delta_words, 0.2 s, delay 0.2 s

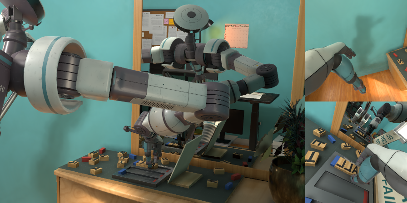R 20 593 1707, 2 100 4, 46 -5 89, 25, tips 21 26 153, 22 87 155, 9 56 78. L -597 164 1883, 0 100 0, -25 0 -97, 119, tips 22 14 152, 30 -130 154, 6 -130 154. Camera 649, 1 17 98, 100 -3 0

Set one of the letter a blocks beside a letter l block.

R up 1 tipaway 0 open 3t500498500i500502500m500500500 L right 0
